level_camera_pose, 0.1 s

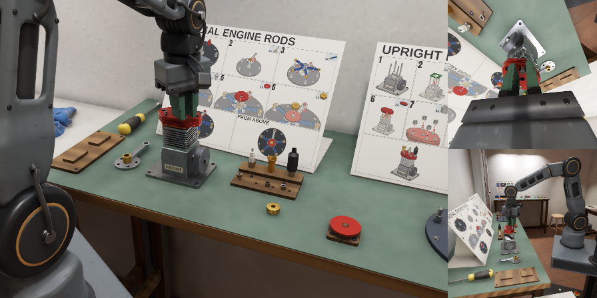R -73 328 762, 1 100 0, -81 1 -59, 16. Base. Camera 488, 1 48 88, 100 -2 0
R482582440501600500419501441016 B500500500

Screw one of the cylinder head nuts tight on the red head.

R482582440500600501432501427009
